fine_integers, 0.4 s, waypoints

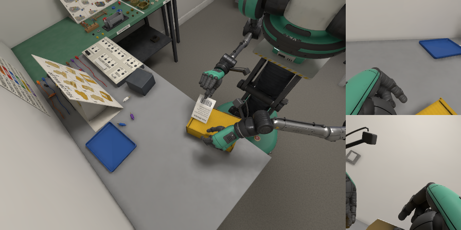R 434 -119 960, 84 22 -49, 50 0 86, 5, tips 15 32 124, 16 61 125, 6 43 74, -10 40 66, -21 39 60. L 547 -22 901, 4 -66 -75, -100 -5 -1, 12, tips 15 -28 124, 15 -67 126, 7 -44 74, -9 -40 66, -21 -39 59. Base. Camera 775 129 1559, -26 -42 -87, -72 68 -12
43389,-11863,96043,15254,17374,11129,497,1537,3220,12428,1577,6100,12526,595,4334,7418,-965,4012,6567,-2137,3857,5961,54676,-2176,90053,18478,-17686,7131,1249,1481,-2771,12414,1468,-6659,12587,661,-4381,7389,-950,-4043,6584,-2114,-3878,5914,0,0,0

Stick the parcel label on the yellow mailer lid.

44417,-11912,96533,15273,17372,11139,440,1560,3259,12431,1544,6138,12553,574,4349,7378,-966,4013,6538,-2073,3858,5885,51798,-1667,90124,18361,-18281,8286,1312,1436,-2748,12428,1449,-6630,12583,651,-4404,7357,-962,-4098,6550,-2094,-3889,5917,9,2,0
